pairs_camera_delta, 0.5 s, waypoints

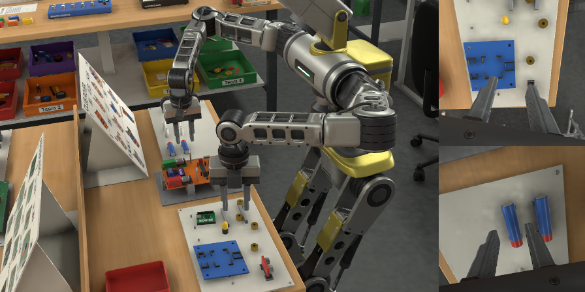R -110 -25 1777, 5 85 53, -97 17 -18, 34. L 38 136 1296, 5 85 53, 100 -3 -4, 38. Base. Camera 948, -5 -85 -53

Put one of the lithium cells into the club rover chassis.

R: position x=+0 y=+22 z=+12 rotation rx=+0.0 ry=+0.0 rz=+0.2 | L: position x=+0 y=+0 z=+0 | base forward=+0 left=+0 turn_left=+0.0
